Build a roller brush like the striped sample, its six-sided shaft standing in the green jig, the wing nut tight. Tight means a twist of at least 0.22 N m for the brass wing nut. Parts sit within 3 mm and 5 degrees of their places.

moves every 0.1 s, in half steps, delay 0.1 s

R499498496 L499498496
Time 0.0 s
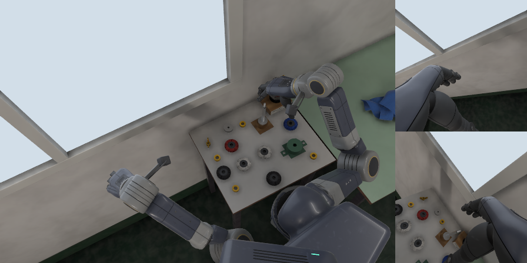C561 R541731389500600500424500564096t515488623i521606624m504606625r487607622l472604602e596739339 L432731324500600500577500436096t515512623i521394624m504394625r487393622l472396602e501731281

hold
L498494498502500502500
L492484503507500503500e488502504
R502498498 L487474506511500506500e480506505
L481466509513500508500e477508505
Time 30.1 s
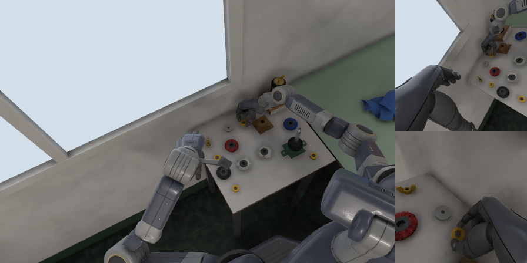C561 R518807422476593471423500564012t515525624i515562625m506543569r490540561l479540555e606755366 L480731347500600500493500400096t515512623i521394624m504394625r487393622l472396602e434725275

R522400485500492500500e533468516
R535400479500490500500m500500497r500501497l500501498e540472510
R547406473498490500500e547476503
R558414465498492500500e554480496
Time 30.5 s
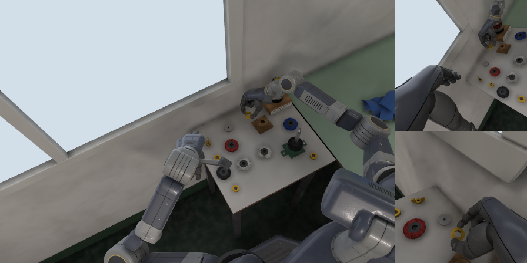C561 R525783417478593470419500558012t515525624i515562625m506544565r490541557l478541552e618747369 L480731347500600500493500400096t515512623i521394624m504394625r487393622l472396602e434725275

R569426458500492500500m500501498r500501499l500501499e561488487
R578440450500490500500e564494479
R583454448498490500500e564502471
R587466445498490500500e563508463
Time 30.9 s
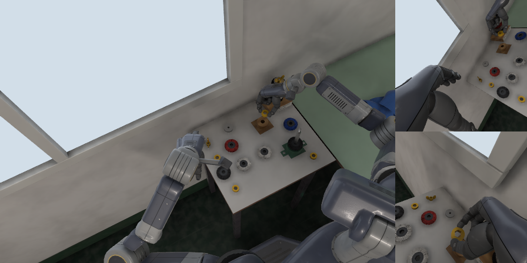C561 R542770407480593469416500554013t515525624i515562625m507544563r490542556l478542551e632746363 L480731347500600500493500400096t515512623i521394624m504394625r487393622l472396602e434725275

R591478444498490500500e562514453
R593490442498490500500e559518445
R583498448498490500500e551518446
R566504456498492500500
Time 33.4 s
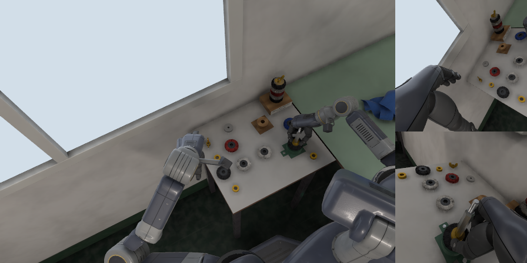C561 R567799391483593467411500546013t515525624i515562625m507545563r490542556l478542551e644764336 L480731347500600500493500400096t515512623i521394624m504394625r487393622l472396602e434725275

R503470506t500499500i500501500
R505446509500498500500t499498500i499502500
R503420508500496500500t499497500i499503500e514462538
R496402503498492500500t500496500i500505500m500500501e513450549
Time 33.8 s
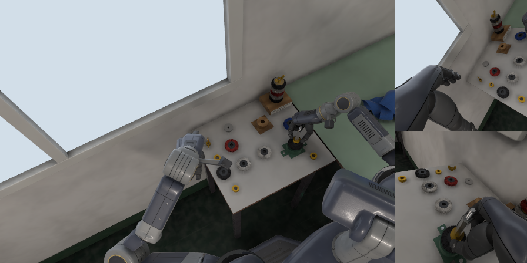C561 R568790393483593466411500545016t515524624i515564626m507544563r490542556l478542551e646759341 L480731347500600500493500400096t515512623i521394624m504394625r487393622l472396602e434725275

R490396499496490503500t500488500i500514500m500498504r500499504l500498504e503448552
R484394498494490503500t500481500i500521500m500499507l500499504e496448553
R473398496494490503500t500482500i500521500m500499507r500497504l501497504e488446556
R461404494496490503500t500491500m500501506r500499505l501498503
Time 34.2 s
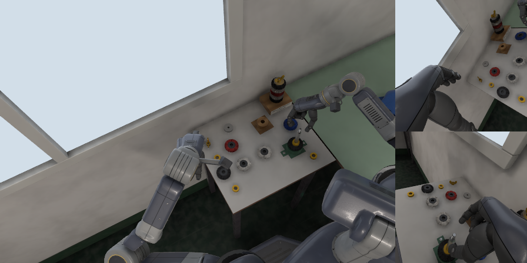C561 R565767393484591463408500539040t515508625i515583626m507543569r490541560l478540555e646748353 L480731347500600500493500400096t515512623i521394624m504394625r487393622l472396602e434725275

R442424488496490501500m500501504l501499503
R425452483496490501500r500501503
R421506481494490503500e453494535
R429556484494490503500m500500501r500500502l500501501
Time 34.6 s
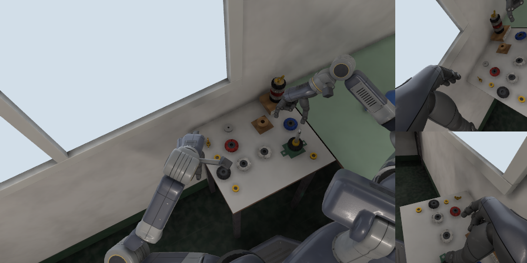C561 R553754391487590459405501532050t515502625i515591626m506544573r490540564l479538558e639741362 L480731347500600500493500400096t515512623i521394624m504394625r487393622l472396602e434725275

R448584487496490503500
R464596489496490503500
R477602491496490501500e474542488
R483604494498490500500e476536487
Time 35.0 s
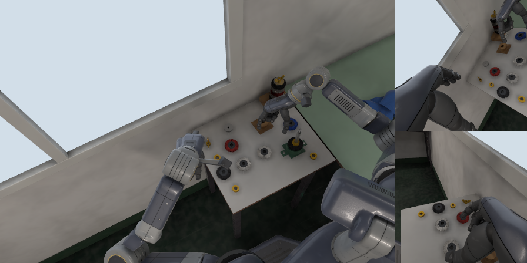C561 R541770389489588455403500524050t515503625i515591626m506544574r491540566l479539559e631749363 L480731347500600500493500400096t515512623i521394624m504394625r487393622l472396602e434725275

R487604496498490502500e476534485
R492602497496490503500e474532488
R498584498498492500500
R500560498498494500500
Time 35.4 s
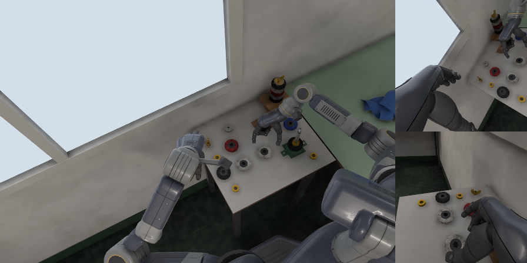C561 R537796388492587451401500516050t515503625i515591626m506544574r491540566l479539559e624757359 L480731347500600500493500400096t515512623i521394624m504394625r487393622l472396602e434725275

R500532498
hold
hold
hold
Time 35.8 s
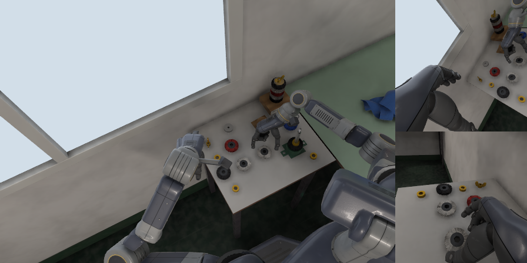C561 R537802388493586450401500514050t515503625i515591626m506544574r491540566l479539559e623759359 L480731347500600500493500400096t515512623i521394624m504394625r487393622l472396602e434725275

R502526498t500503500i500498500
R502550498t500504500i500497500
R502548498
R500530500502500500500t500503500i500497500
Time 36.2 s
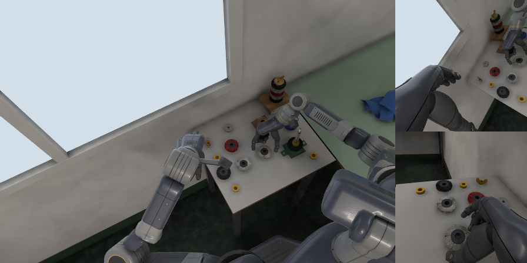C561 R537807388493586450401500514047t515505625i515590626m506544574r491540566l479539559e622761358 L480731347500600500493500400096t515512623i521394624m504394625r487393622l472396602e434725275

R500514498t500503500i500497500
Rt500503500i500497500
Rt500503500i500497500
R502498500t500503500i500497500
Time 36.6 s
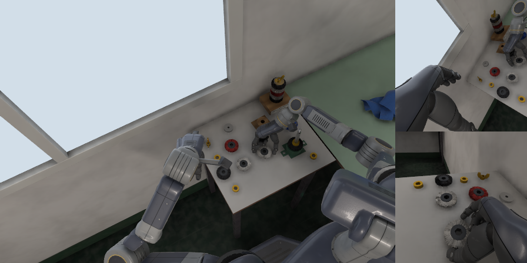C561 R537812388493587451401500514040t515509625i515585626m506544574r491540566l479539559e620762357 L480731347500600500493500400096t515512623i521394624m504394625r487393622l472396602e434725275

Rt500503500i500497500
Rt500503500i500496500
Rt500503500
Rt500499500i500500499
Rt500504500i500496500m500500498r500500498l500500499
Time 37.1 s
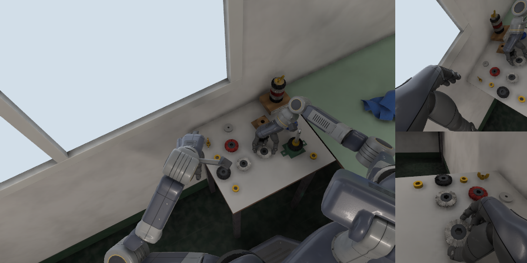C561 R537812388493587451401500514037t515511625i515582626m506544574r491540566l479539559e620762357 L480731347500600500493500400096t515512623i521394624m504394625r487393622l472396602e434725275

Rt501510499i501490499m500500497r500500497l500500497
Rt501515499i501486499m500500497
Rm500500497r500500497l501501497
Rt501516498i501485498m500500497r499500497
Rt501515498m500500497l501501498
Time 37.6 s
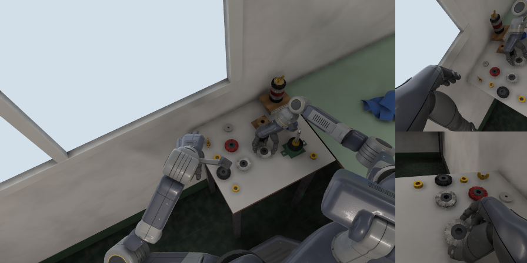C561 R537812388493587451401500514034t515513625i515581625m507544570r491540562l479540556e620762357 L480731347500600500493500400096t515512623i521394624m504394625r487393622l472396602e434725275

Rm500500497r500500497l500500498
R500486498m500500497l500500498
R502468498500502500500e509486509
R506444499500510500500m500500497r500501498l500501498
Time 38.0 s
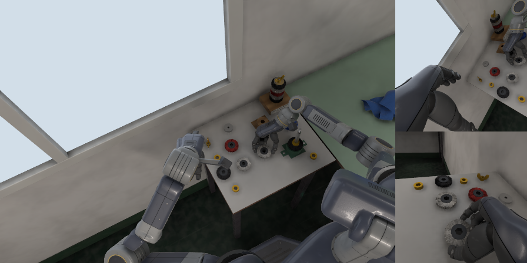C561 R537808388493587451401500514034t515513625i515581625m507544566r490540559l479540553e622761358 L480731347500600500493500400096t515512623i521394624m504394625r487393622l472396602e434725275

R508422499500520500500
R514408500500526500500
R520406499500528500500m500501498r499501498e543484492
R526410500500528500500e545480491
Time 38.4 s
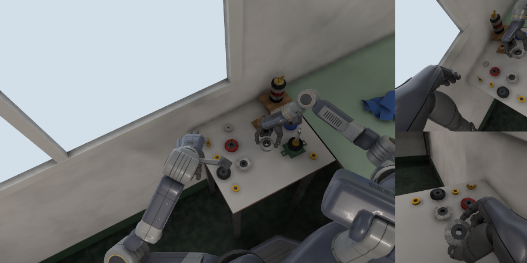C561 R540790388484587453405500532034t515513625i515581625m507544563r490541557l478541551e631758355 L480731347500600500493500400096t515512623i521394624m504394625r487393622l472396602e434725275

R535412501500528500500e545482488
R547418503498528500500r500502499e546484483
R561428503498528500500e547486477
R574444506500528500500e549492465
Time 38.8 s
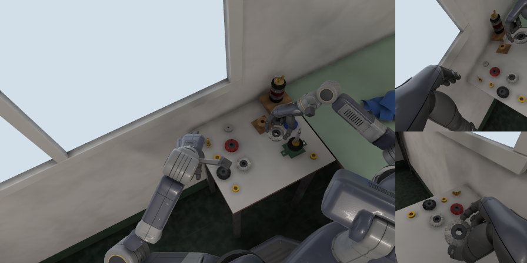C561 R550772389474587458415500552034t515513625i515581625m507545562r490543556l478541551e641755351 L480731347500600500493500400096t515512623i521394624m504394625r487393622l472396602e434725275

R584462508500528500500e548498453
R578482507498524500500e540504452
R565498505498518500500
R539504503500510500500
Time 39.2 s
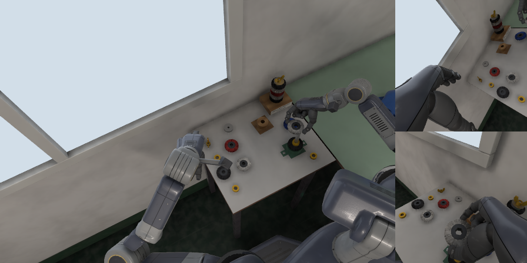C561 R566767391466587463426500567034t515513625i515581625m507545562r490543556l478541551e650756340 L480731347500600500493500400096t515512623i521394624m504394625r487393622l472396602e434725275

hold
R500500498
hold
hold
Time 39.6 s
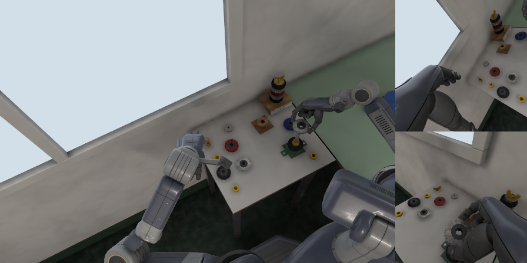C561 R568768391466587464427500568034t515513625i515581625m507545562r490543556l478541551e650756339 L480731347500600500493500400096t515512623i521394624m504394625r487393622l472396602e434725275

R501512496
R499530496
R500540498
R500544498
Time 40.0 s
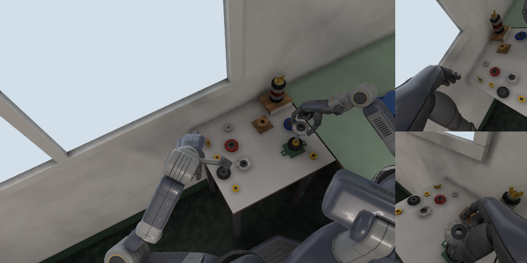C561 R568773391466587463427500568034t515513625i515581625m507545562r490543556l478541551e649759336 L480731347500600500493500400096t515512623i521394624m504394625r487393622l472396602e434725275

R500550498e493520481
R502560498e491520479
R502562498e489522477
R500560498
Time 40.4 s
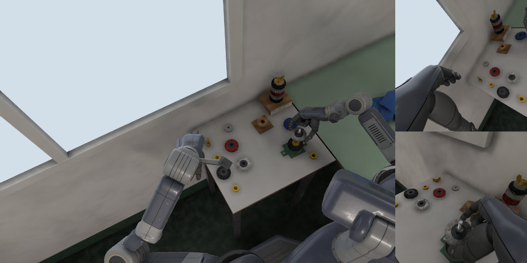C561 R568786391466587463427500568034t515513625i515581625m507545562r490543556l478541551e647764331 L480731347500600500493500400096t515512623i521394624m504394625r487393622l472396602e434725275

R500552498
R502544498
R500526498
R500510498
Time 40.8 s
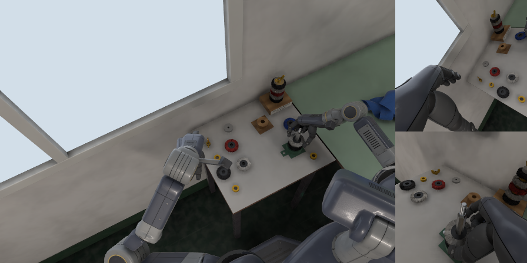C561 R568796391466587463427500568034t515513625i515581625m507545562r490543556l478541551e644768328 L480731347500600500493500400096t515512623i521394624m504394625r487393622l472396602e434725275

hold
hold
R500496500t500513499i501487499
R502490500t500505500i501495500
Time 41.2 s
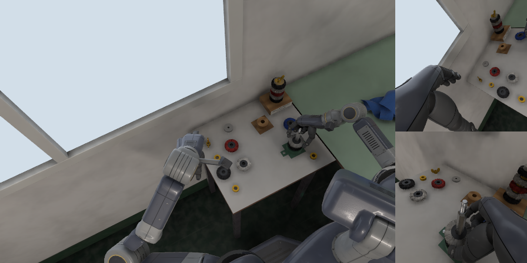C561 R568796391466587464427500568035t515513625i515581625m507545562r490543556l478541551e644768328 L480731347500600500493500400096t515512623i521394624m504394625r487393622l472396602e434725275

R505470503t500499500i500501500
R505446505t500498500i500502500
R492422497500498500500t500497500i500503500e517466536
R471408484500494500500t500496500i500504500e515460548
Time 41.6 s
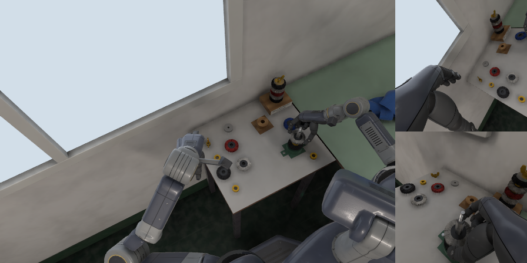C561 R567785391466587463426500568039t515510625i515583625m507545562r490543556l478541551e647763332 L480731347500600500493500400096t515512623i521394624m504394625r487393622l472396602e434725275

R451412469500490500500t500494500i500505500m500499504r500498504l500499502e503466550
R435426457500490500500t500496500m500498507r500499503l500498505e491472550
R424444448500490500500m500499509r500498506e481478549
R417460443500490500500r500500504e473486548
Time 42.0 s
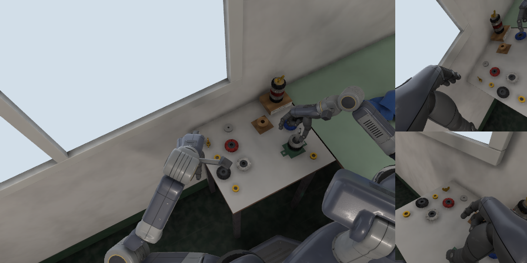C561 R554769383470587461421500562045t515505625i515588625m507543569r490541560l478539555e646757344 L480731347500600500493500400096t515512623i521394624m504394625r487393622l472396602e434725275

R415478440498490502500m500500504r500500504l501500502e464492544
R414494438498490502500m500500503r500500502e459498540
R412510436500490502500r500500502l500500502e453504535
R414522436500490500500r500500502l500500502
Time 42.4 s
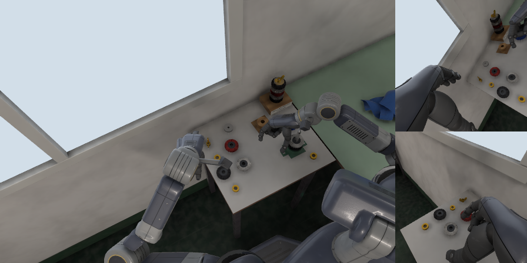C561 R534767370473587458417500555045t515505625i515588625m507543574r490541564l479539558e637756353 L480731347500600500493500400096t515512623i521394624m504394625r487393622l472396602e434725275

R418536439500490500500
R423550444500490502500r500499501
R430564449500490502500r500499501e452526503
R439574454500490500500e457526496
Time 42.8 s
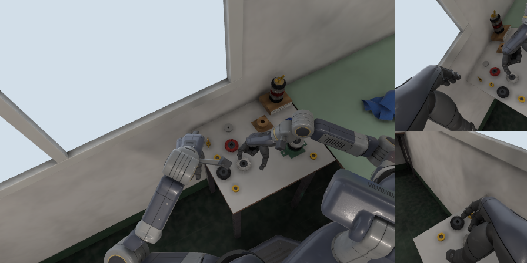C561 R519776359476586456413500549045t515505625i515588625m507543574r490541566l478539559e628759356 L480731347500600500493500400096t515512623i521394624m504394625r487393622l472396602e434725275

R450584463502490500500e463530485
R461590469502492502500e473530480
R475584479500492502500
R486568488500494500500
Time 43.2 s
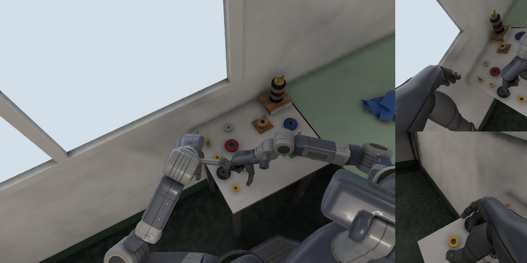C561 R508797351479587454409500542045t515505625i515588625m507543574r490540566l478539559e619766353 L480731347500600500493500400096t515512623i521394624m504394625r487393622l472396602e434725275

R493538495
R500512498
R502500500
hold
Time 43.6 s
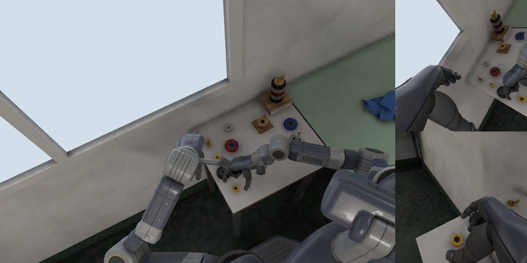C561 R507802351480587454409501541045t515505625i515588625m507543574r490540566l478539559e618768351 L480731347500600500493500400096t515512623i521394624m504394625r487393622l472396602e434725275

hold
hold
R502508500t500503500i500495500
R502518500
R502520498500498502500i500495500
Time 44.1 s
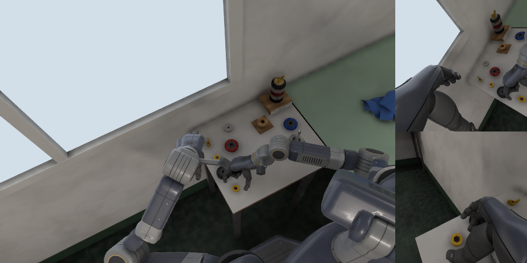C561 R507804351480587454409500541041t515507625i515584625m507543574r490540566l478539559e618769351 L480731347500600500493500400096t515512623i521394624m504394625r487393622l472396602e434725275

R502520498t500503500i500495500
R502518500500500500500i500495500
R502516498t500503500i500495500
R502514498t500503500i500495500
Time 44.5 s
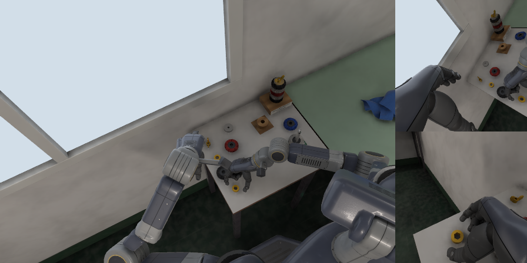C561 R507808351480587454408500540036t515510625i515578626m507543574r490540566l478539559e618770349 L480731347500600500493500400096t515512623i521394624m504394625r487393622l472396602e434725275

R500514500t500503500i500495500
R500512500t500504500i500495500
R502510498t501504500i500495500
R502506498t501504500i500495500
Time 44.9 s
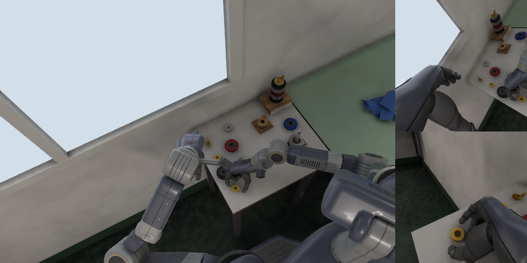C561 R506811351480587454408500540029t515514625i515573626m507543574r490540566l478539559e617771348 L480731347500600500493500400096t515512623i521394624m504394625r487393622l472396602e434725275

R502504498t500505500i500494500
Rt500505500i500494500
R502500500t500506500i500494500
Rt500506500i500494500
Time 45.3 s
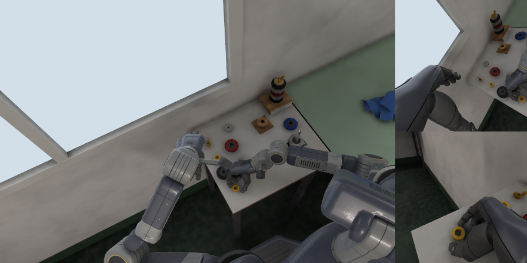C561 R507812351480587454409500540019t516520625i515565626m507543574r490540566l478539559e618771348 L480731347500600500493500400096t515512623i521394624m504394625r487393622l472396602e434725275

Rt499506500i500494500
Rt499506500i500494500
Rt500505499i501495499
R502498498t500510497i501491496m500500498r500500498l501500499
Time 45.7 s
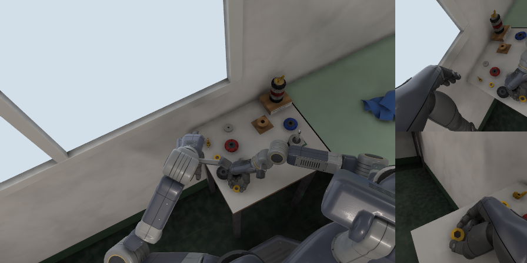C561 R507812351480587454409500540014t515523625i515561626m507543574r490540566l478539559e618771348 L480731347500600500493500400096t515512623i521394624m504394625r487393622l472396602e434725275

R502482498t500514496i502487495m500500497r500500497l501500497
R504462501t500509498i501492497m500500497r500500497e504486516
R518438512500502500500t501507499i501494498m500500497r500500497l500500497e515478522
R536420523m500500497r500500497e527474520
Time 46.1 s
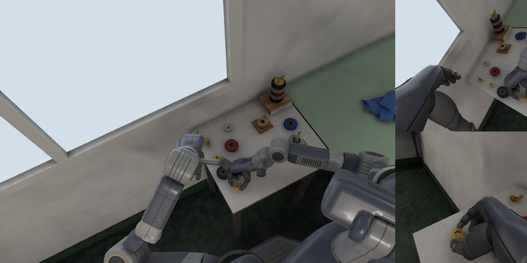C561 R508804352480587454409500541013t515524624i515561625m507544571r490540562l479539556e619768350 L480731347500600500493500400096t515512623i521394624m504394625r487393622l472396602e434725275

R551418533500502500500i501493498m500500497r500500497l500500498e537472517
R560424540500502500500t501509498i501491497m500500497r500500497l500501498e542470512
R565432543500502500500t501511498i502490497m500500497l501501498e545472506
R569440545500502500500t501513497i502489496m500500497r500501498l500501498e545472504
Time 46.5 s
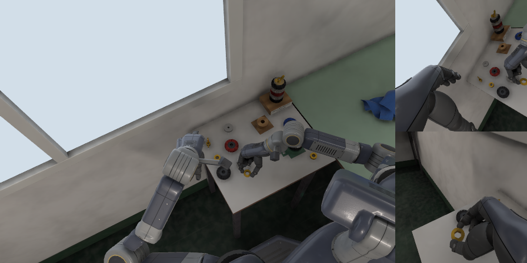C561 R521787360479587455410500543013t515524624i516561625m507544567r490540559l479540553e629762352 L480731347500600500493500400096t515512623i521394624m504394625r487393622l472396602e434725275

R572446548500502500500t501514497i502487496m500500497r500501498l500501498e544474500
R574448550500502500500t501515496i502486495m500500497e542474496
R576454552498502500500m500501498r499501499l500501499e540476494
R578460553498502500500e537476493
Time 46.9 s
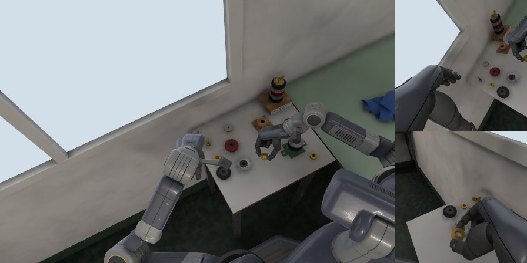C561 R535777370478587456410499544013t516524624i516561625m507544564r490541557l478541551e636758351 L480731347500600500493500400096t515512623i521394624m504394625r487393622l472396602e434725275

R579464555500502500500r500501499e535476491
R581470555500502498500t501512497i502488496r500501499e531478491
R583476555500502498500t501511498i501490497r500501499e527480492
R581480555500502500500t501509498i501491497r500501499e523482495
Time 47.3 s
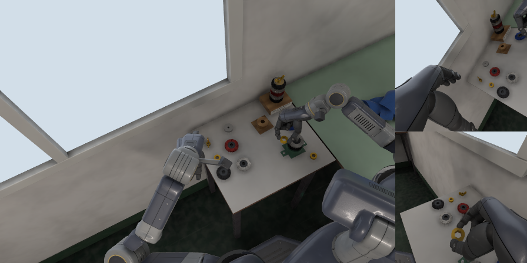C561 R555769384477587456411500546013t516524624i515561625m507545563r490542556l478542551e646752348 L480731347500600500493500400096t515512623i521394624m504394625r487393622l472396602e434725275

R567488547500502500500t501508499i501492498e518486495
R552494535500502500500t501507499i501494499r500500501e512488498
R527498518m500500501l501499501
Ri501493498
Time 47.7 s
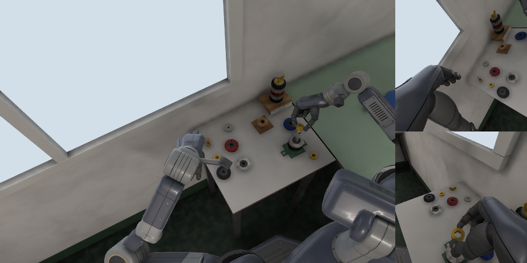C561 R567768392476586456412499548014t516524624i515562626m507545563r490542557l478542551e649750347 L480731347500600500493500400096t515512623i521394624m504394625r487393622l472396602e434725275

Rt500506499m500500502r500500501
hold
hold
hold
R501516496
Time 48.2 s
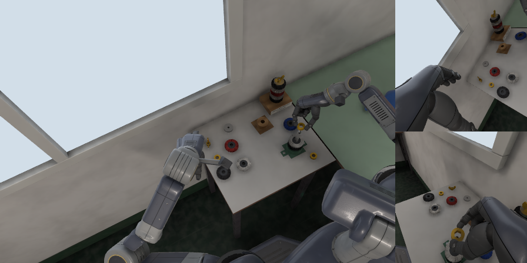C561 R567768392476587456412500548014t516524625i515561626m507545565r490542557l479541552e649750347 L480731347500600500493500400096t515512623i521394624m504394625r487393622l472396602e434725275

R501534496
R500542498
R500546498
R500558498
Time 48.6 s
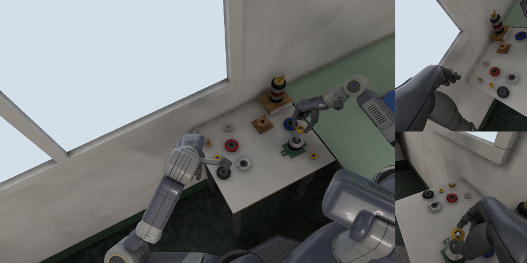C561 R567775392476586456412500547014t516524625i515561626m507545565r490542557l479541552e648755344 L480731347500600500493500400096t515512623i521394624m504394625r487393622l472396602e434725275

R500570498e491524483
R502568498
R502556498
R500532498
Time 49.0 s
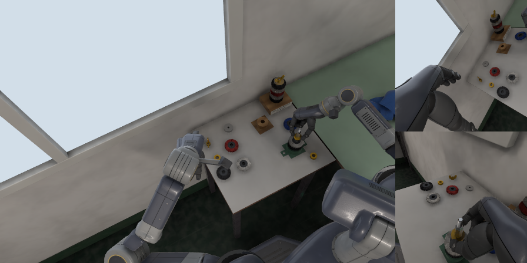C561 R567790392476586456412500548014t516524625i515561626m507545565r490542557l479541552e645760340 L480731347500600500493500400096t515512623i521394624m504394625r487393622l472396602e434725275

R500510498
hold
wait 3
Rt500504499i500497499
R502492500t499500500i500499500
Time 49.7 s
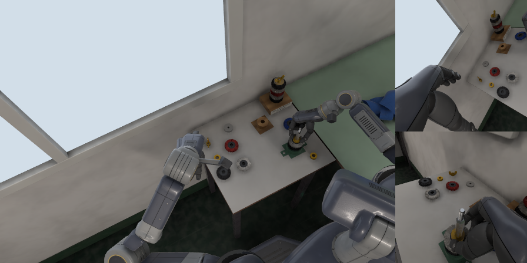C561 R567792391476587456412500548014t516524625i515561626m507545565r490542557l479541552e645761340 L480731347500600500493500400096t515512623i521394624m504394625r487393622l472396602e434725275

R505472503t500498500i500501500
R505450509500502500500t500497500i500502500
R499426508500508500500t500496500i500504500e513468522
R490408503500512500500t500493500i500511500m500500502r500500502l500499502e516462524
